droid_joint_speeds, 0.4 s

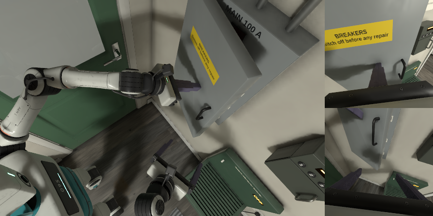R joints 108 53 -76 116 -107 78 52, 553 -176 1222, 75 18 -64, 23 -97 0, 128. L joints 126 8 -103 57 -87 52 -144, 712 -20 1349, 81 -30 -50, -35 -94 0, 0. Torso joints 391. Camera 396 -178 1906, 28 27 -92, 79 -61 6

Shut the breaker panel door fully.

[0.00, 0.00, 0.00, 0.00, 0.00, 0.00, 0.00, 0.00, -0.28, -0.27, 0.04, -0.60, -0.01, -0.21, -0.33, 1.00, 0.000]
